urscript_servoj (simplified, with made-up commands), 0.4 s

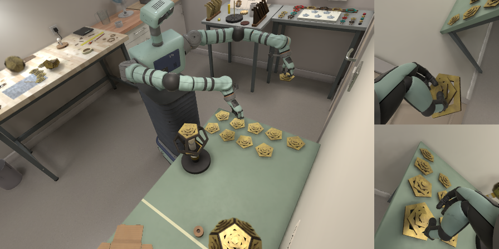R joints 106 8 -100 60 -134 79 -106, 587 101 60, -1 0 -100, 98 -20 -1, 13, tips 14 21 90, 14 58 91, 5 37 62. L joints 52 76 -39 58 117 -64 -11, 592 538 96, 0 0 -100, -97 25 0, 7, tips 14 -25 90, 15 -52 92, 5 -37 56. Torso joints 219. Base. Camera 1138 -527 927, -60 33 -73, 62 77 -16
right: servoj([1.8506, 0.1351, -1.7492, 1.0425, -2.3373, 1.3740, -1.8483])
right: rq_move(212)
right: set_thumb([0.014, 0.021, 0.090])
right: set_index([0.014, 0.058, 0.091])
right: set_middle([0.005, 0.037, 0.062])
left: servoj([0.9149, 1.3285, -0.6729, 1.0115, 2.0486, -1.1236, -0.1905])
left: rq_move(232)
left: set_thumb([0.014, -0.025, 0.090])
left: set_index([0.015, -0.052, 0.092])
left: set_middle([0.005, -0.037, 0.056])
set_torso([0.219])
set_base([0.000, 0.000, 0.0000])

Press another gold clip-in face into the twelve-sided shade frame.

right: servoj([1.8275, 0.1170, -1.7630, 1.0208, -2.3540, 1.3567, -1.8326])
right: rq_move(213)
right: set_thumb([0.014, 0.022, 0.089])
left: servoj([0.9154, 1.3275, -0.6728, 1.0099, 2.0490, -1.1242, -0.1913])
left: rq_move(255)
left: set_thumb([0.015, -0.027, 0.090])
left: set_index([0.016, -0.050, 0.091])
set_base([0.000, 0.000, 0.0004])
